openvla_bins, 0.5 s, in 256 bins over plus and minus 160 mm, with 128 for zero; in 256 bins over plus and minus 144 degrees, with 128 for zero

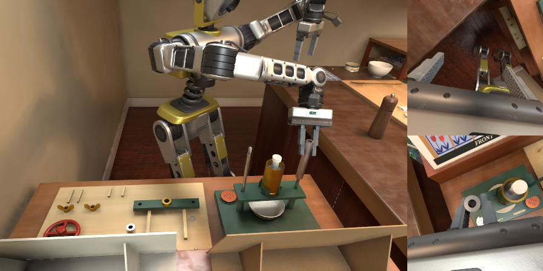R 294 45 787, -8 100 -5, -100 -8 4, 21. L 390 -315 1078, -5 84 53, -69 36 -63, 110. Base. Camera 703, 5 -84 -54

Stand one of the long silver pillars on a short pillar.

126 155 146 128 128 128 34 128 128 128 128 128 128 255 128 128 128
